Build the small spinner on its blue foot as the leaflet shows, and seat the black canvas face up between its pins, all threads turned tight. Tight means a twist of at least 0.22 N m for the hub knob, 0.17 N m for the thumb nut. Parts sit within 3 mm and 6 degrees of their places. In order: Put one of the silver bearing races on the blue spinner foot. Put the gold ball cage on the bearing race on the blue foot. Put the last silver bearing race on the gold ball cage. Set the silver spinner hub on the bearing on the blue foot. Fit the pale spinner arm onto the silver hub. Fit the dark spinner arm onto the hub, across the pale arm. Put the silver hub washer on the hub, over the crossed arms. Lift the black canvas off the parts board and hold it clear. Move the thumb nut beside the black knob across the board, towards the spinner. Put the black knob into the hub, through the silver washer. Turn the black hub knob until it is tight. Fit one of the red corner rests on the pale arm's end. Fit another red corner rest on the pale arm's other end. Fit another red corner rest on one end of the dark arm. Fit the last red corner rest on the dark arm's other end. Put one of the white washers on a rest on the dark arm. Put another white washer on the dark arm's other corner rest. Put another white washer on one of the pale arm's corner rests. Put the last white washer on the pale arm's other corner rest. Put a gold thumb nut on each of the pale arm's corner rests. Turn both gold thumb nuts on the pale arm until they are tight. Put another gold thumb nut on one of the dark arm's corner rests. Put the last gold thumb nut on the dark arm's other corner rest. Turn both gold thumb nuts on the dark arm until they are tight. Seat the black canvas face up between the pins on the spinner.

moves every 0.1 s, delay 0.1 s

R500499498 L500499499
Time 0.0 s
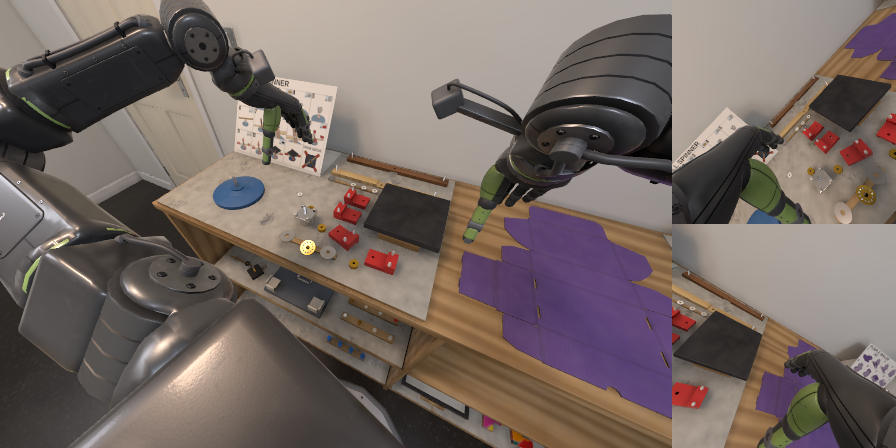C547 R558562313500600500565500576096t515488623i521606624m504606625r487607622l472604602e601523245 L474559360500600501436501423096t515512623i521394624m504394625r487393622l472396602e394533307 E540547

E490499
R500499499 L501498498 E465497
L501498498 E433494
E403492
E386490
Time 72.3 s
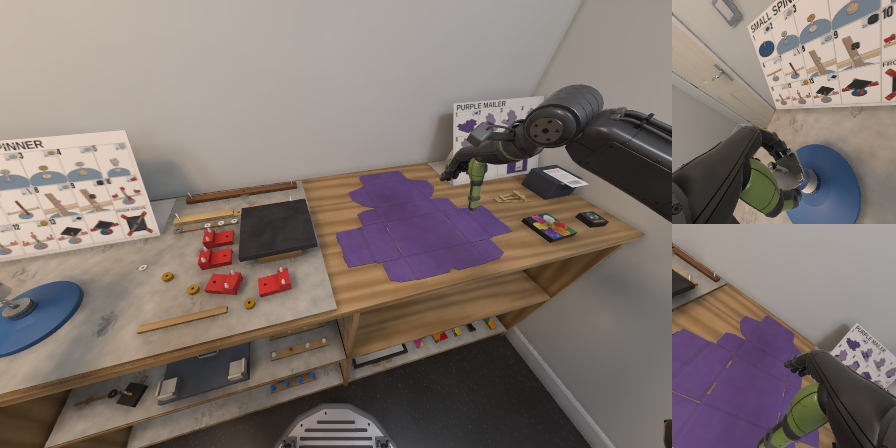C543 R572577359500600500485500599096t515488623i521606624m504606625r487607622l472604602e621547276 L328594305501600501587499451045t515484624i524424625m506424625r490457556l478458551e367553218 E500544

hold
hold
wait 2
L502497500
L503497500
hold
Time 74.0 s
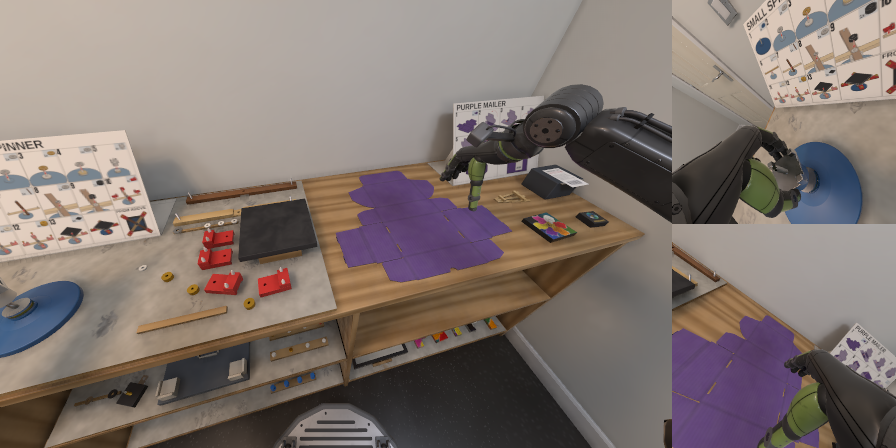C543 R572577359500600500485500599096t515488623i521606624m504606625r487607622l472604602e621547276 L329598305499600499587500450045t514484624i524424625m506424625r490457556l478458551e367553218 E500544

L501509500
L501509499
L501507499
L501504499
L501501499
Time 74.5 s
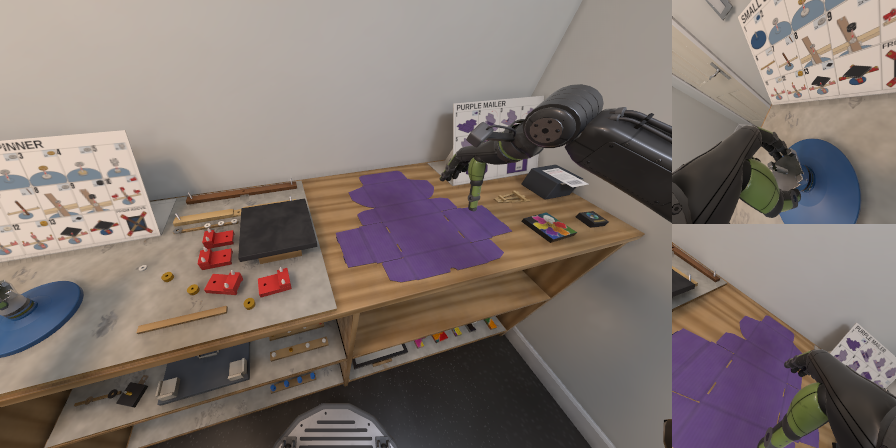C543 R572577359500600500485500599096t515488623i521606624m504606625r487607622l472604602e621547276 L329603305499600499587500450045t514484624i524424625m506424625r490457556l478458551e367553218 E500544

L501500500
hold
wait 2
L502498499t501488498i500506499m500507498
Lt501500500i500500501m500501500
L501498499t500502500i500498500m500498500
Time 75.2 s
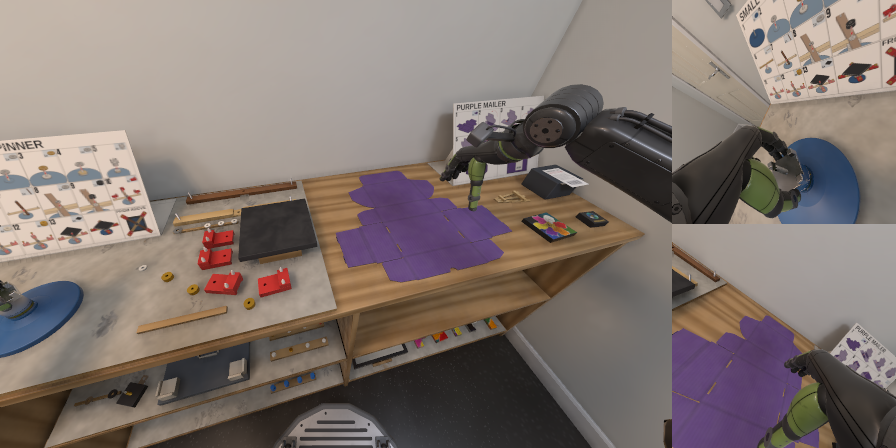C543 R572577359500600500485500599096t515488623i521606624m504606625r487607622l472604602e621547276 L329604305499600499587500450045t514484624i524424625m506424625r490457556l478458551e367553218 E500544

Lt500504500i500496500m500496500
Lt500508500i500491500m500491500r500501502l500501501
Li500492500r501503503l501502505
Lt500503500m500495500r500502506l500501503
Lr500501504l501501505
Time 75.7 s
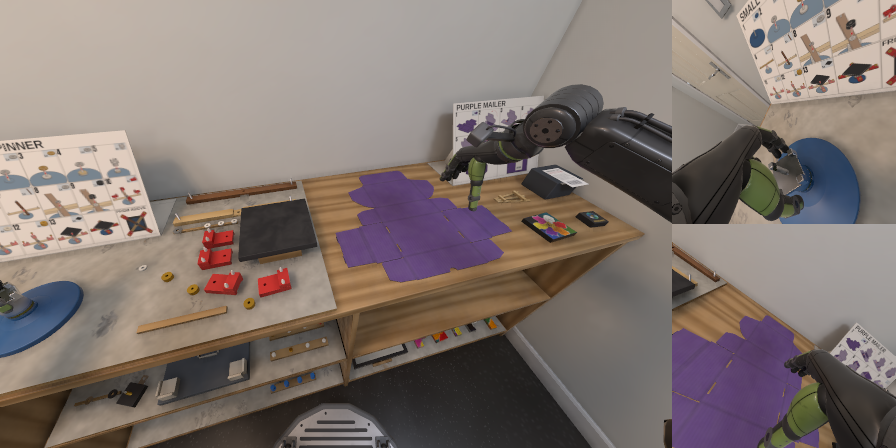C543 R572577359500600500485500599096t515488623i521606624m504606625r487607622l472604602e621547276 L329604305499600499587500450063t515493624i524415626m506415626r490459558l478460554e367553218 E500544

L501498499l501501504
L501496499i500501500r500500502
L501489499r500500502l500501502
L501479499r500500502l500500502
L501478499r500500502
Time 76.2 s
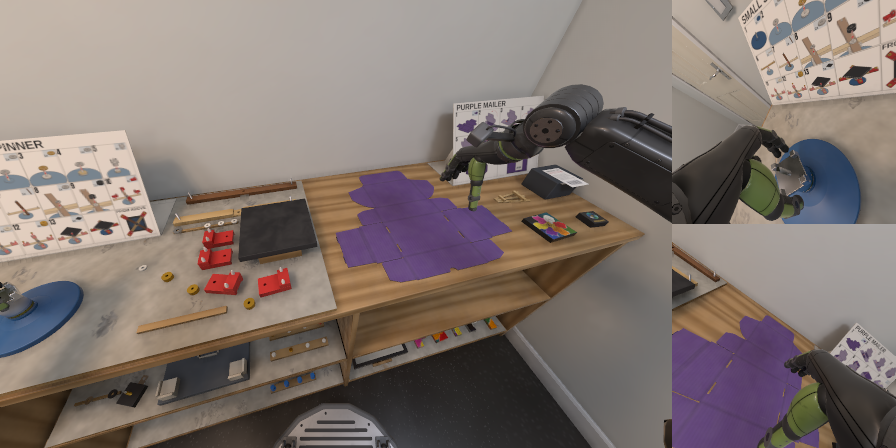C543 R572577359500600500485500599096t515488623i521606624m504606625r487607622l472604602e621547276 L329601305499600499587500450063t515492624i524415626m506414626r490460563l479461559e367552218 E500544

L501486499r500500502
L501493500r500500502
L501496500
hold
hold
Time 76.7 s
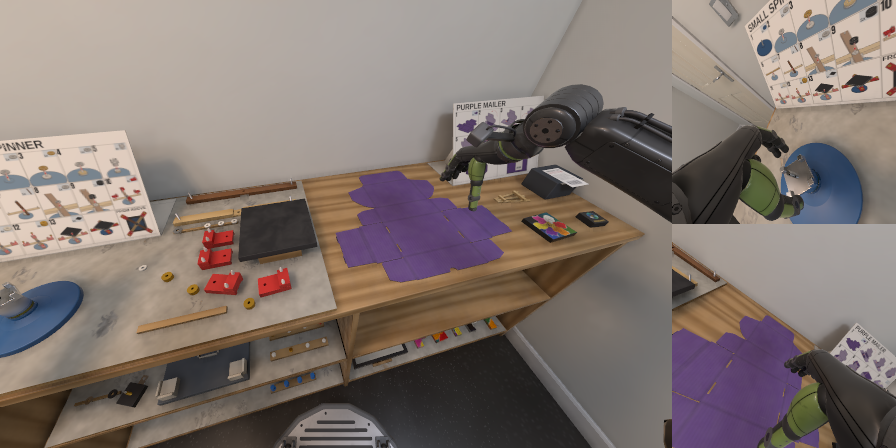C543 R572577359500600500485500599096t515488623i521606624m504606625r487607622l472604602e621547276 L329596305500600499587500450062t515492624i524415626m506414626r490460566l479461560e367552218 E500544

hold
Lt500502500i499497500m500499500r500500501
Lt500508501i499490501m499494501r500502512l501502505
Lt500515500i498487500m499487500r498488541l501500525
Lt501517498i498484498m498483499r496461553l497476545
Li498489498m498486499r497436539l492442538
Lr500452516l492438516
Lr501476501l496462498
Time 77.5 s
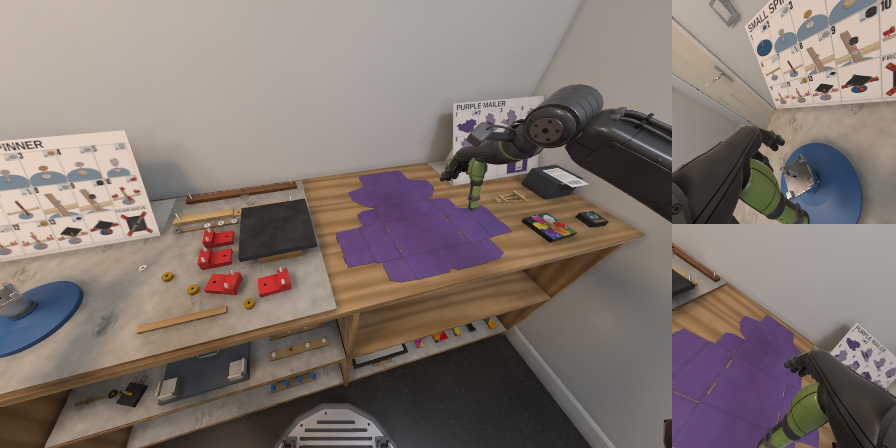C543 R572577359500600500485500599096t515488623i521606624m504606625r487607622l472604602e621547276 L329596305500600499587500450096t515510623i521396625m504397625r487424622l476438606e367552218 E500544

Lt500501500m500499500r501488498l500484494
Lr500491498
hold
hold
L512499511500502500500t500484501i500510501m500510500r500511500l500507504
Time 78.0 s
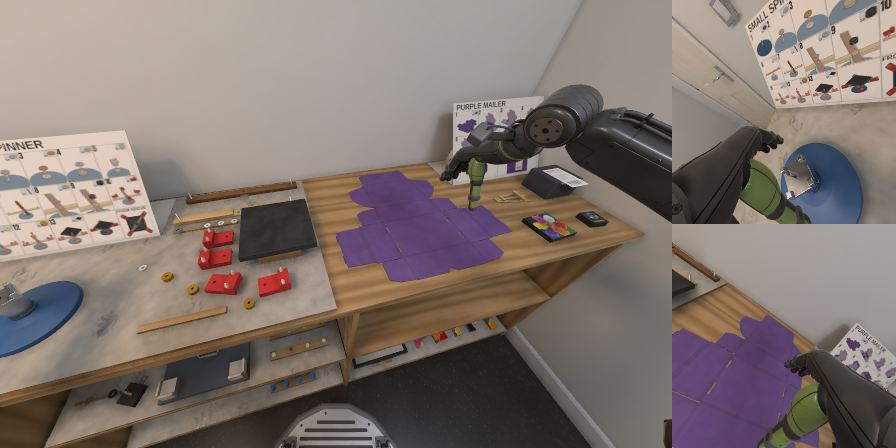C543 R572577359500600500485500599096t515488623i521606624m504606625r487607622l472604602e621547276 L329596305499600499587500450096t515512623i521394624m504394625r488394621l472396602e367552218 E500544

L524499525500505500500t500483501i500511501m500512500r500513500l500508504
L534499537500508500500t500485501i500513501m500512500r500512500l500507504
L539499542500510500500t500487500i500512500m500512500r500512500l500508503
L541500544500511500500t500487500i500511500m500512500r500512500l500508503
L541500543501512500500t500494500i500510500m500512500r500512500l500512502
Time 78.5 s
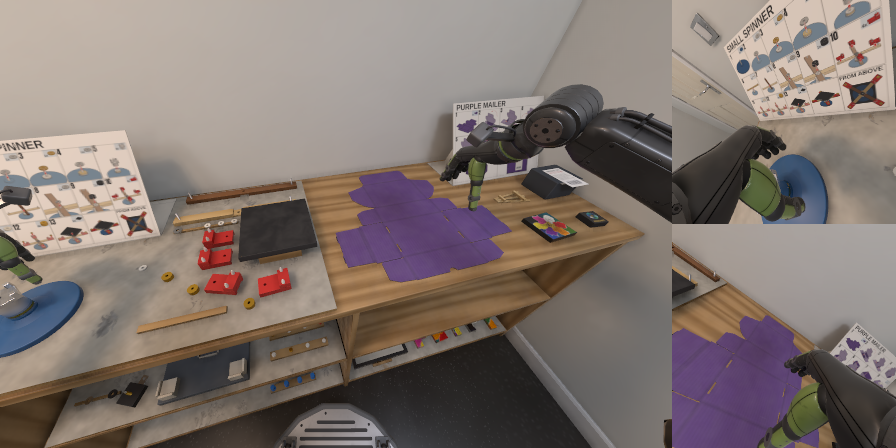C543 R572577359500600500485500599096t515488623i521606624m504606625r487607622l472604602e621547276 L342596320500600499581500441069t515493625i521410626m504409625r488409622l472406607e365553229 E500544

L542500543501514500500t500496500i500509500m500510500r500505500l500510500
L542500543500515500500t500498500i500505500m500505500r500505500
Re500500499 L541501543500514500500i500504500m500504500r500504500l500502499e506500539
L540503543501514500500m500501500l500501500
L540503543501514500500t500492499i500506499m500503499
